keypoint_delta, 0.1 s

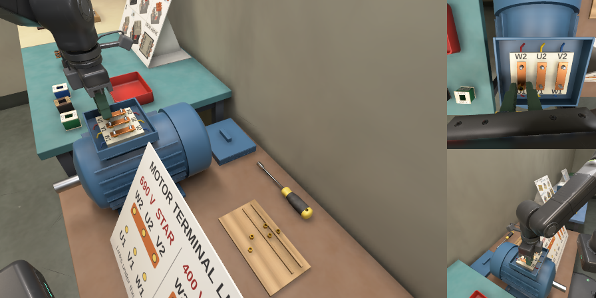R -275 372 505, 0 100 0, 59 0 -81, 16. Base. Camera 629, 1 70 71, 100 -1 0

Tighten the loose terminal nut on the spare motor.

R500500500510500488491500514 B500500500
